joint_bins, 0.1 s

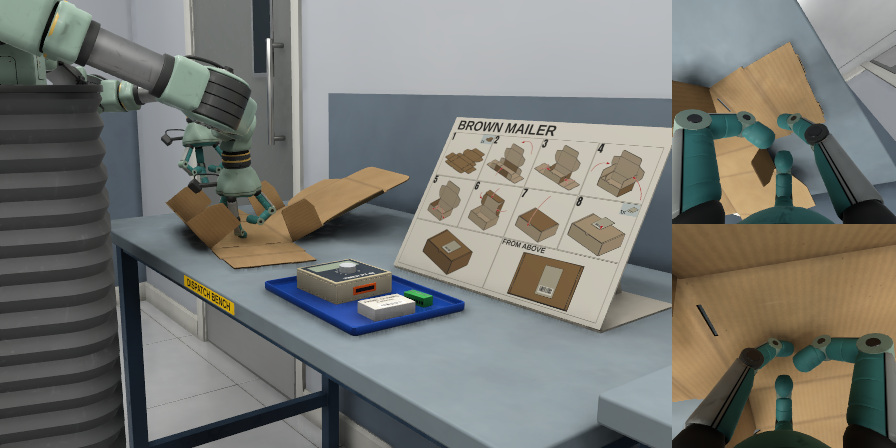R joints 67 2 -94 79 92 -90 52, 465 85 812, 6 8 -99, 56 82 10, 13, tips 0 4 142, 17 10 109, -17 10 108. L joints 32 61 -34 102 108 -110 -23, 436 395 886, 6 -14 -99, -7 99 -14, 10, tips 0 0 147, 17 -10 108, -16 -10 108. Torso joints 423. Base. Camera 188 -1342 1125, 32 93 -20, 95 -32 0

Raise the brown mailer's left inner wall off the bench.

128 128 128 128 128 128 128 62 128 128 128 128 128 128 128 128 128 127 124 128 117 121 129 118 17 128 128 128 128 128 128 128 128 128 128 128 128 128
